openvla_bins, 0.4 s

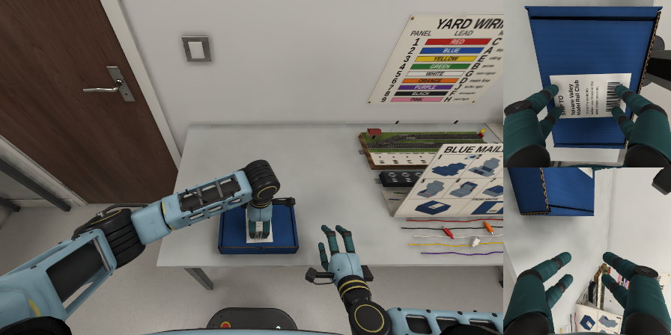R 209 189 586, 0 -43 90, 0 -90 -43, 43, tips 19 -29 131, 19 30 131, -19 29 131, -19 -30 131. L 20 156 658, 0 58 81, 1 81 -58, 77, tips 18 46 131, 19 -47 131, -19 -46 131, -19 46 131. Base. Head 1 53. Camera 1503, 0 -60 -80

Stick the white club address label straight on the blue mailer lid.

128 129 127 128 128 128 99 128 128 128 128 128 128 128 128 128 128 128 128 128 128 128 128 128 128 138 128 128 128 128 130 128 128 128 128 128 128 128 128 128 128 128 128
